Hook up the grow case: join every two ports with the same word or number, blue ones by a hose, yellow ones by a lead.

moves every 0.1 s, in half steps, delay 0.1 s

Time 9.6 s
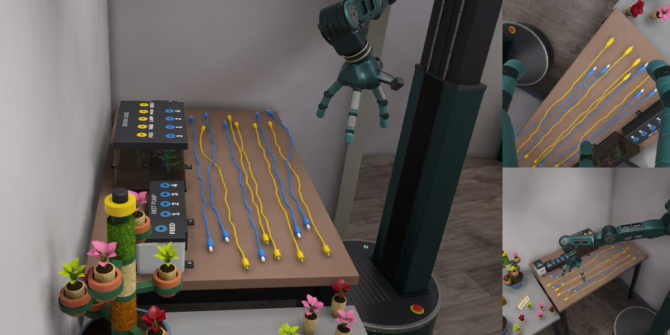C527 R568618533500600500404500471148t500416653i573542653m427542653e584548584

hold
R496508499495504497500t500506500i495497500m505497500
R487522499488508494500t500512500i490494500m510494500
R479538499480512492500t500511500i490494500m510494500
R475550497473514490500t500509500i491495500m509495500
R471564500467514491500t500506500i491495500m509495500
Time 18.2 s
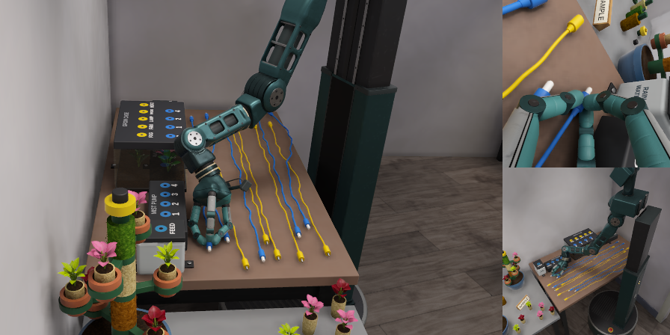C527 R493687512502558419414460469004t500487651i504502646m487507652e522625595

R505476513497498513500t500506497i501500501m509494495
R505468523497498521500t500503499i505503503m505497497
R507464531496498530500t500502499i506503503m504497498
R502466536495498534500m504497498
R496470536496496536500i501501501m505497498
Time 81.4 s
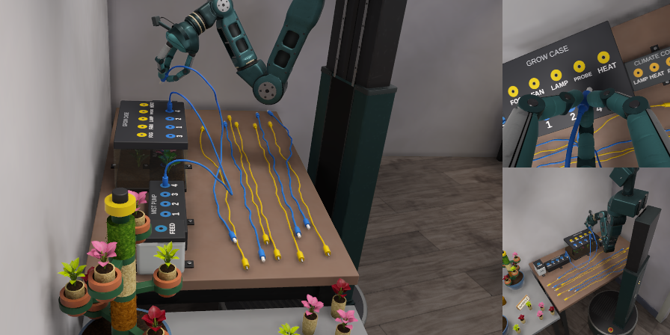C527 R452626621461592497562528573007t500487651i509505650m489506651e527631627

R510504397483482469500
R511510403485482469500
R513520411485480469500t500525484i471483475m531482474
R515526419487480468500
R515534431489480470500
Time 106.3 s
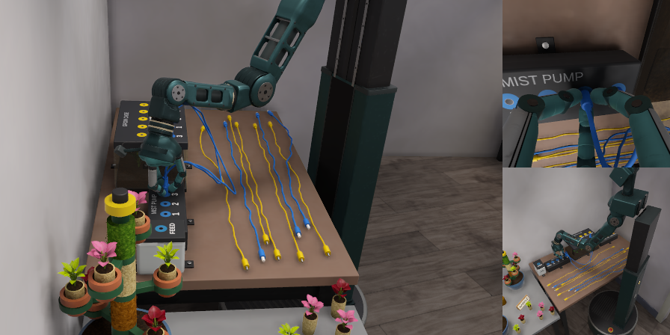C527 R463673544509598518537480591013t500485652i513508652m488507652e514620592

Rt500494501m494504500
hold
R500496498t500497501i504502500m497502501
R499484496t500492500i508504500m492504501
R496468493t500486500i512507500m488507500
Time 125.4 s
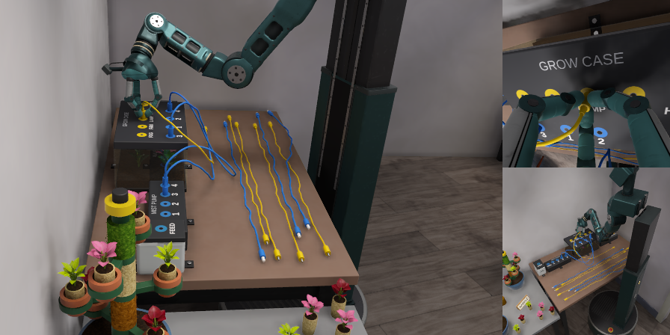C527 R438650607509597476555515582007t500488650i509505650m489507650e504620627

Rt500504498i494496497m506496497
Rt500499500i501500500m499500500
Rt500499500
Rt500499499i501501499m499501499
Rt500498499i501501499m499501499
Rt500497500i502501500m498501500
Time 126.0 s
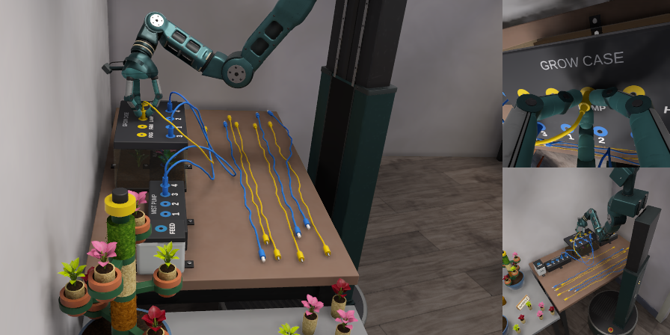C527 R438649607509596475555516582013t500485650i512507650m486508651e504620627

Ri502501500m498501500
R500496500t500496501i505503501m496502501
R500484502t500489501i511506501m491505501
R498468502t500483502i515509502m486508502
R495450507t500482501i516509501m485509501
R494436512i512507501
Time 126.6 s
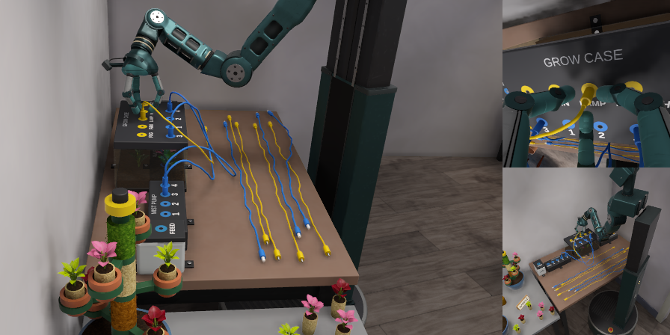C527 R438646607509596475555516582036t500473652i522513651m477513652e503619628

R493422514t500494500
R497420521500502500500
R511434539499508504500m499501500
R529454557498516509500
R547474571501526514500
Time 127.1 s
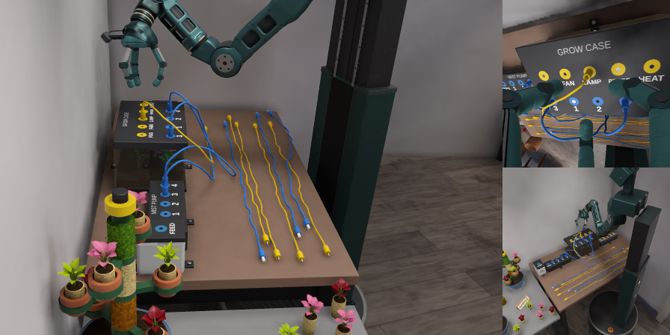C527 R438627612507597475556517581061t500461652i534519652m467519652e496614631

R555490580506530517500t500503500i497498500m503498500
R562506584514530517500t500509500i492495500m508495500
R565516588520528516500t500511500i490494500m510494500
R567528588525524513500t500511500i490494500m510494500
R566538586529520510500t500501500i498499500m502499500
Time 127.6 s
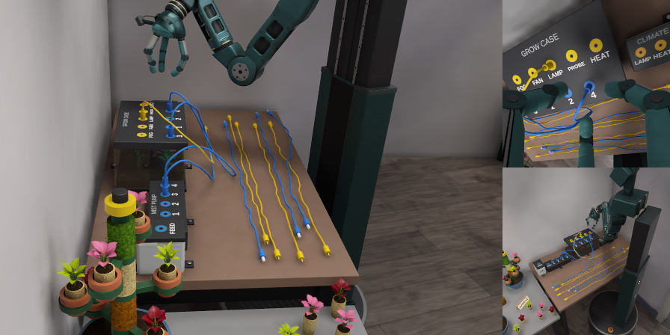C527 R451625634487598483572521566046t500469652i527516652m473516653e511623638

R565548580532516507500t500511496i486492494m514492494
R562556574536516504500t500503500i497499500m503498500
R558564567539514501500i498499501m502499501
R554568560539510499500t500499501i500500501m500500501
R548572551540508497500t500514494i482490491m518490490
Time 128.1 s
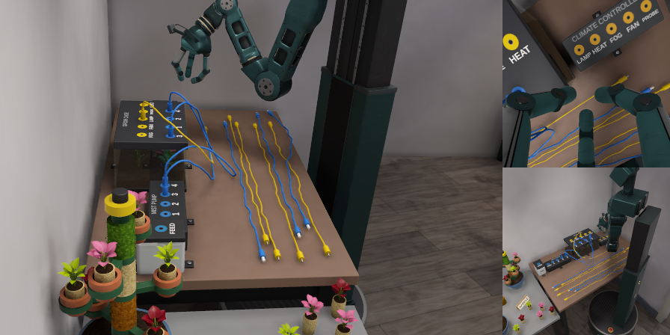C527 R467638655479597514581508559027t500477652i519511651m482511652e532631632

R543576544540508495500t500501501i500500501m499500501
R536580533540508495500t500506498i492496497m508496497
R530580526540506495500t500493504i510506505m490506505
R524580517541506493500t500496502i507504503
R519578512541506491500t500495502
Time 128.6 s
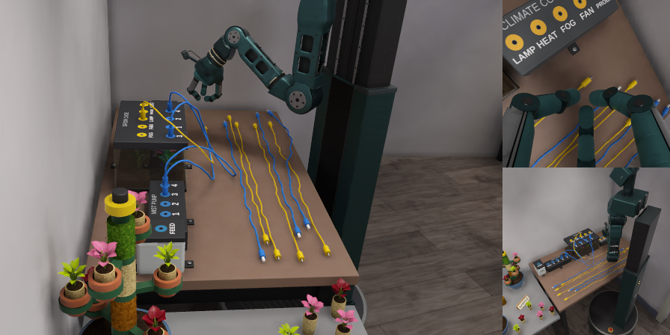C527 R478658667485586548584486552013t500483650i512507649m488507649e554634619

R513574505539504491500
R509570502538504494500
R504564499536504494500
R502554500530502495500
R500540500520500498500
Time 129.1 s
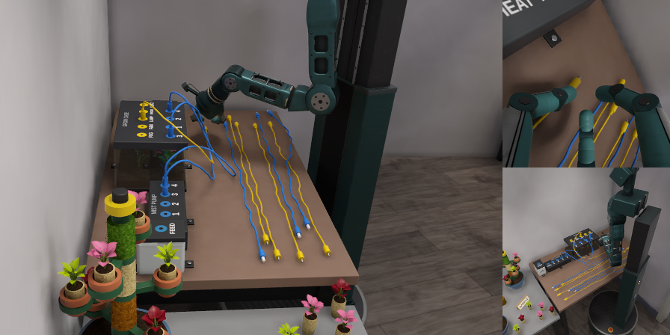C527 R482676670493565575585464539027t500478652i519511653m481511652e565632618

R498526500512500497500
R498512500
hold
hold
R495508515498508502500
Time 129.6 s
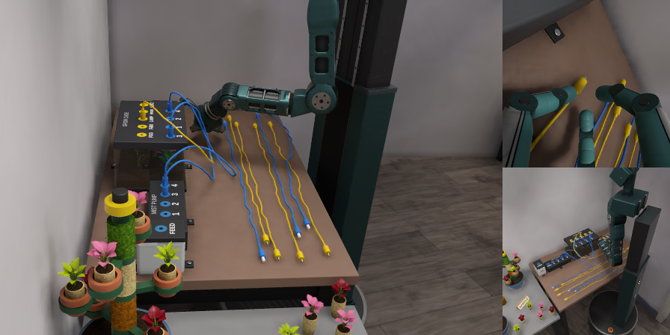C527 R482682670495557582584458535027t500478652i519511653m481511652e564632619

R491518531500514502500
R489522535500510500500
R494522528
R498518517
R500514508
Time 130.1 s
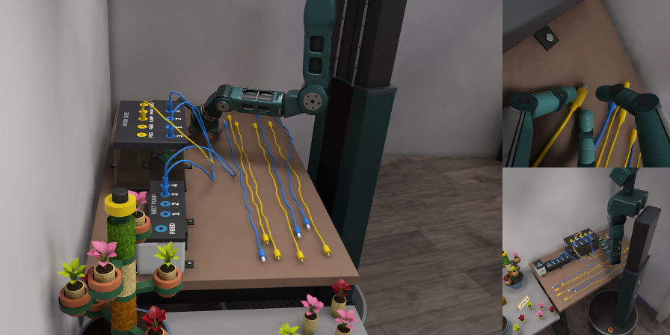C527 R480686676500558582586459529027t500478652i519511653m481511652e559633619

R500508502
hold
hold
Rt500501501i497498500m501499501
Rt500503501i495497500m503498501
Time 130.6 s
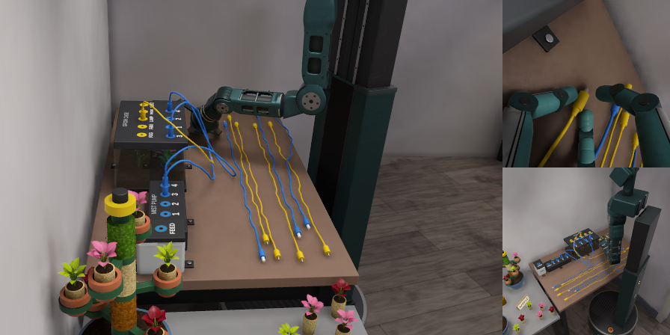C527 R480687677499557582586459529026t500479652i519511653m481511652e558633619

Rt500503501m503498501
Rt500501500i497498499m502499499
Rt500505498i492496496m507496496
Rt500509496i488493494m512493494
Rt500509496i488493494m512493494
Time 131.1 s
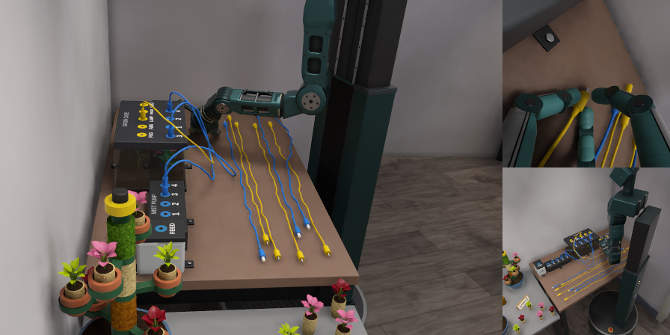C527 R480687677499557582586459530015t500484652i513507651m486508651e558633619

Rt500505498i496498498m507496497
Rt500502499i504502502m503498499
Rt500503499i503502502m504497498
R500494500t500502499i503502502m503498498
R500486500t500504498i501500500m505497497
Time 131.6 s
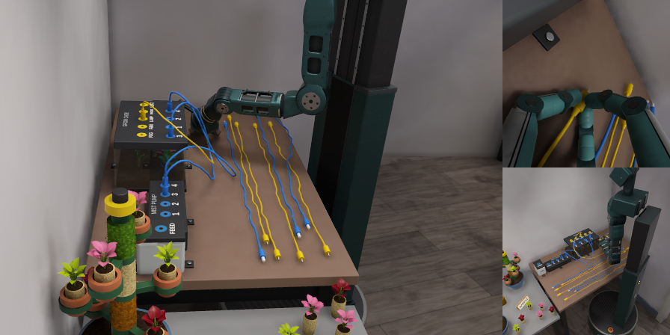C527 R480687677499558582586459529008t500485651i507504649m487507651e558633619

R498472500497498503500t500503499i501501501m503498499
R496458501491498506500
R492438508485494514500
R488426519480490519500t500504499i499500500m505497498
R477424536481488527500
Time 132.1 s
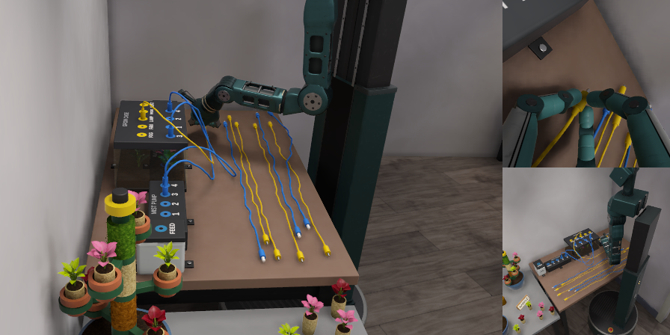C527 R479679677495563578587465534010t500485652i508505650m487508652e560633618

R468432550486488530500
R461454562491490535500
R458478567496492536500
R458502567502496536500
R460516560508500537500
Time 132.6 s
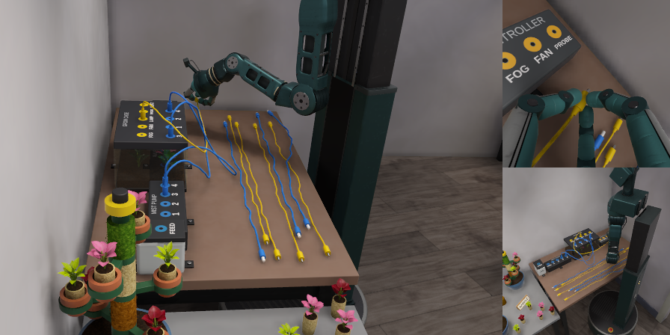C527 R470665690470566568589494545009t500485652i508504650m487508652e554633618

R464524549510504537500t500505498m505496498
R470526541512506534500i498499499m507496497
R478524531510508528500i499499499m505496497
R484520522510508524500t500504498m505497498
R484516512509506521500i501500500m504497498
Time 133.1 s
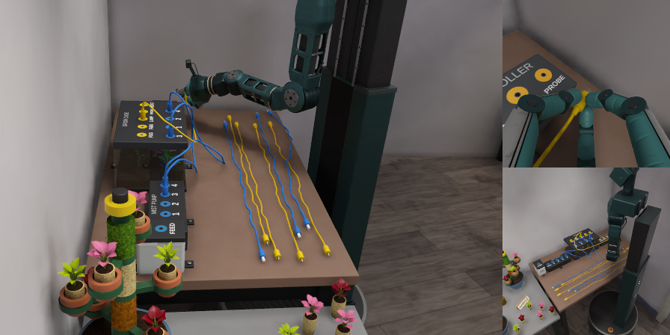C527 R461670703455549574589518542008t500485652i507504649m487507652e549634622

R488516511508508517500m504497498
R490512508507506513500
R491510506504504509500
R495506503503502505500
hold
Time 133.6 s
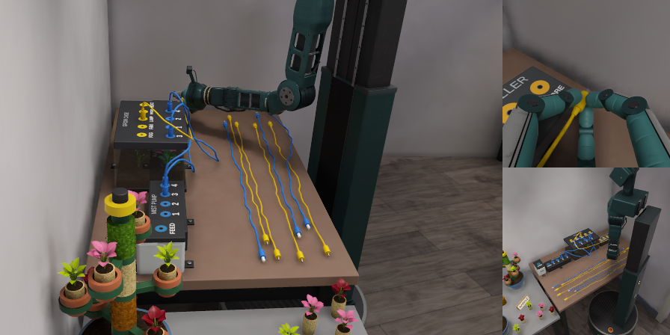C527 R458674706453538580588528538009t500485652i507504649m487507652e546634625

hold
hold
R498500500
R494502499t500503499i502501501m503497498
R490506500t500502499m503498499
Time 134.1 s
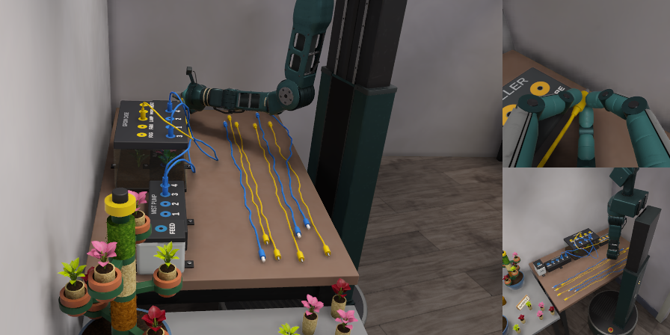C527 R458674706453537580588529538009t500485652i507504649m487507652e546634625

R490508500500502500500
R492508500
R494508499
R492508500500500500500m502498499
R489510498i501501501m501498499
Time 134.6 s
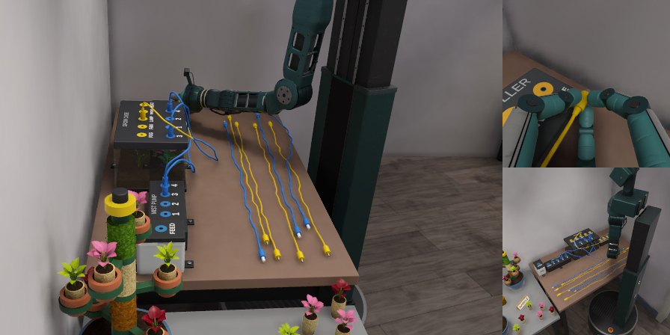C527 R456675706454537581588529537010t500485652i509505650m487507652e544633626

R489512498502500500500t500502499
Rm501498499
Rt500501500m501499500
Rm500499500
hold
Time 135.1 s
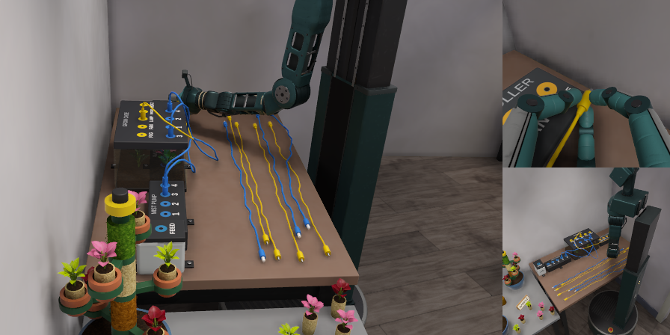C527 R455676706454536581588528538012t500485652i511507651m487507652e543633627

Rt500503498i495497497m504498498
R504498501t500512494i484491490m515492491
R511492502t500521488i473484480m526485482
R513480495498494500500t500524486i471483477m528484478
R511468485498486500500t500518490i478487484m522487485
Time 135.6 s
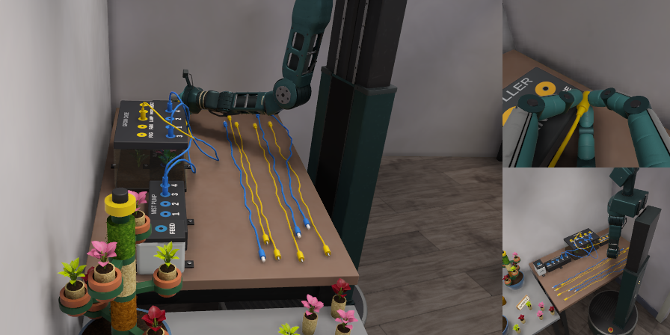C527 R456675706454536581588528538008t500486651i509505650m489507651e544633626

R508462472496478499500
R506462462491474496500
R502464452484472493500
R498466445479472490500
R494472444474476485500t501519489i477486482m524487483
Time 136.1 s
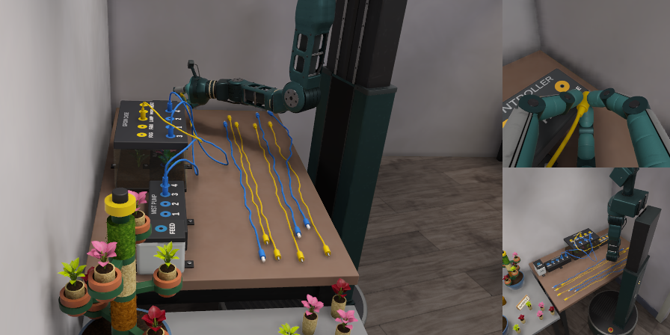C527 R457666697441542568580529552008t500487651i509505650m489507651e550634621

R491478443474478483500i478487483m523488484
R488482445473480481500t501521488i475485480m526486482
R489486449473482479500t501518490i478487483m522488485
R488490454474484477500t501521488i475485480m526486482
R486494458474484477500t501518490i478487483m522488485
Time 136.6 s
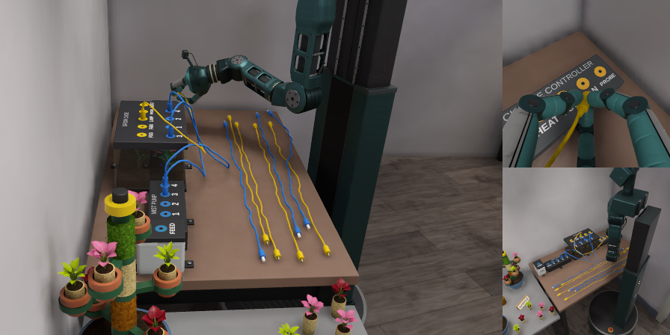C527 R455661682438564544574530560008t500487651i509505650m489507651e550634621

R485498460474484475500t501518490m523488485
R486500464474486475500t501518490i478487483m523488485
R486502466476486475500t501518490i478487483m523489485
R487504468476486475500t501518490i478487483m523489485
R488506472477486472500t501518490i478487483m523489485
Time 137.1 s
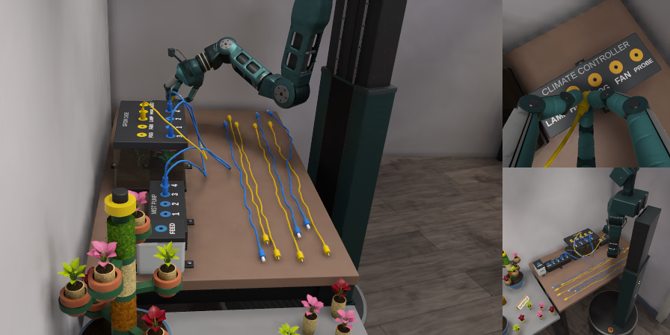C527 R452661671450584520572527564008t500487651i509505650m489507651e542633628

R486506474477486472500t501518490i478487483m523489485
R487506476479486472500t501518490i478487483m523489485
R487508478479484472500t501518490i478486483m523489485
R490510482479484472500t501518490i478486483m523489485
R491508486479486472500t501518490i478486483m523489485
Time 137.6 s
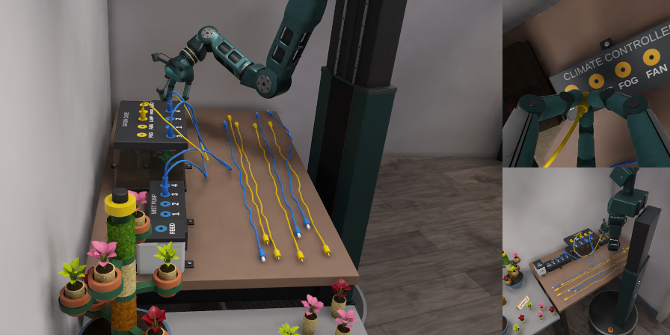C527 R449664664472596498570522568008t500487651i509505650m489507651e528629638

R491508486481486471500t501518490i478486483m523489485
R489510488481486471500t501518490i478486483m523489485
R490512490481484471500t501518490i478486483m523489485
R492512490481484471500t501519489i477485481m524488484
R492512492484486475500t501518489i478486482m523489484
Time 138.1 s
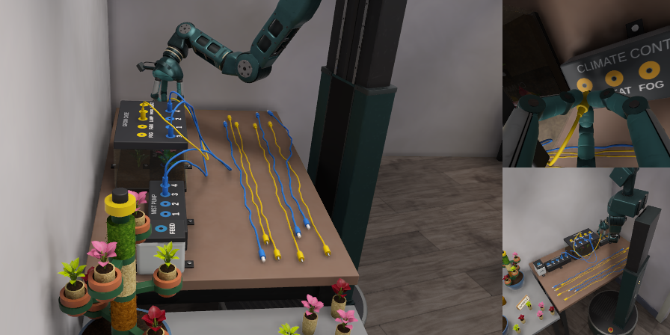C527 R448666660499598479565516574008t500487651i509505650m489507651e513621647

R495512495489490480500t501518490i478486483m523490485
R497508497493494489500t501518490i478486483m523490485
Rt501518490i478486482m523490485
Rt501518490i478486482m523490485
Rt501518490i478486482m523490485
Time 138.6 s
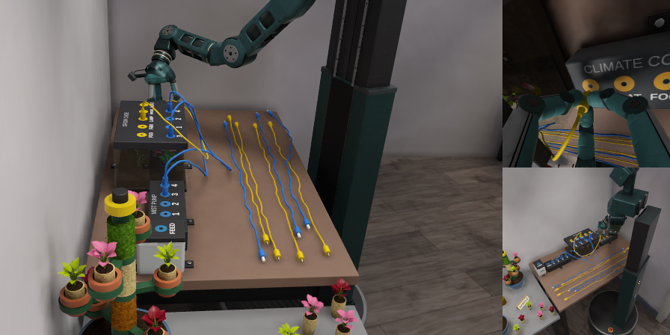C527 R447669658516594471561514578008t500487651i509505650m489507651e503613652

Rt501519489i476485481m525489484
R498506500t501520488i475485479m526488482
R496512501498500498500t501520488i475484479m526488482
R498512500t501520488i475484478m526488482
R502508500t501520488i475484478m526488482
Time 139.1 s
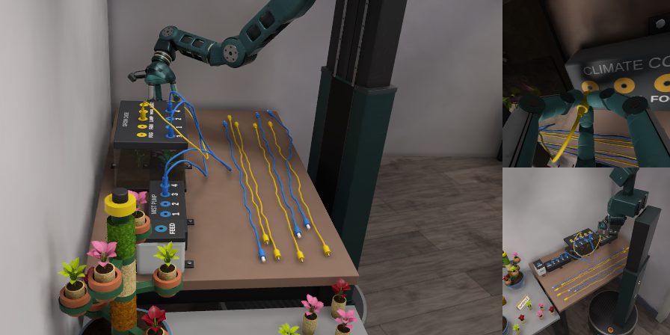C527 R447670658516594471561514578007t500487651i509505650m489507651e503613653

R506506499t501520488i475484478m526488482
R506506499t501520488i475484478m526489482
R502510498502500502500t501520488i475484478m526489482
R500514498t501520488i475484478m526489482
R502518498505500503500t501521487i473483476m527488481
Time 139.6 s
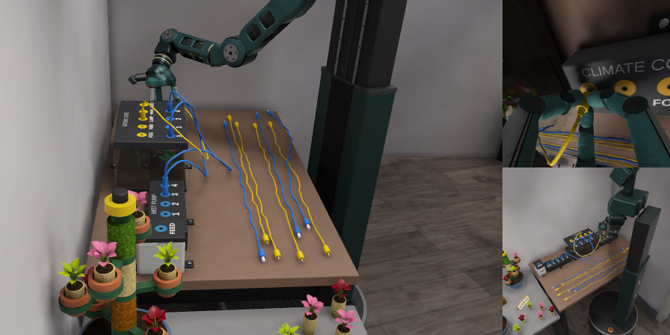C527 R447672658516594471561514578007t500487651i509505650m489507651e503613652

R503522497507500503500t501524484i470482472m530486477
R505526495t501527482i468480468m533484473
R505528495504500499500t501528481i467480466m535483471
R505526495t501528482i466480467m534483472
R505520497t500528481i468482471m535480469
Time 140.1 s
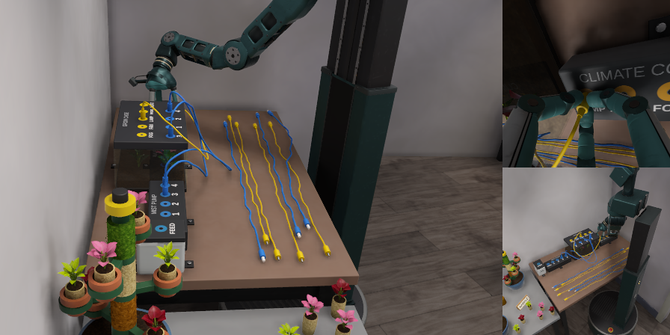C527 R447674658513596474561513578007t500487651i508505649m489506650e505615651

R503508497
R502498500
R502496500
hold
Rt500524485i472484477m530483476
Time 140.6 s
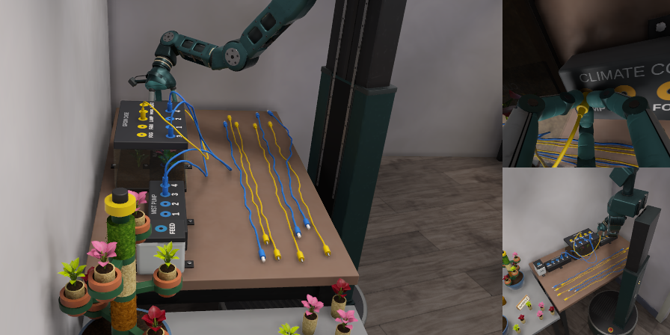C527 R447674658514596475561512578007t500487651i508505650m489506651e505615651

Rt500523486i473485478m529483477
Rt500519489i478487483m524486483
Rt500507497i492495495m509495495
Rt500499500i501500500m500500499
Rm499500500
Rt500499499i501501499m499501499
Rt500499499i501501499m499501499
Rt500497500i503502500m497502500
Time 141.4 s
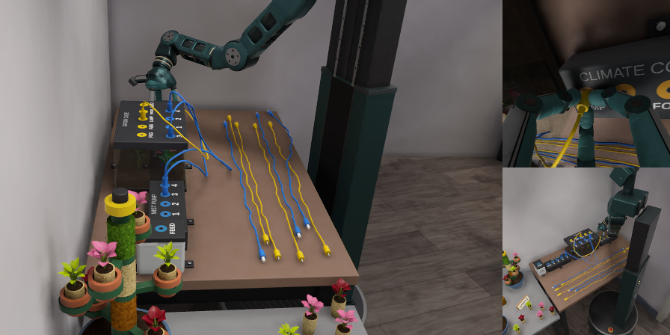C527 R447674658514596475561512578012t500484651i511506650m487508651e505615651

Rt500497499
Rt500498500
Rt500498501i504502501m497502501
R500498500t500496501i507504501m495503501
R498486502t500490501i511506501m490506501
